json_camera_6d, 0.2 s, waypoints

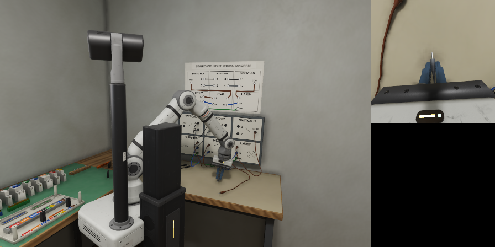R 199 321 1307, -17 96 24, -95 -22 21, 10. Base. Camera 556, 2 -99 -16
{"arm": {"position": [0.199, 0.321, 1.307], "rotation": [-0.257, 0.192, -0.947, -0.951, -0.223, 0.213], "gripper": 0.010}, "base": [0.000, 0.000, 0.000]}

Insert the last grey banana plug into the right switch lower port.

{"arm": {"position": [0.204, 0.296, 1.305], "rotation": [-0.151, 0.229, -0.962, -0.977, -0.185, 0.109], "gripper": 0.000}, "base": [0.000, 0.000, 0.000]}
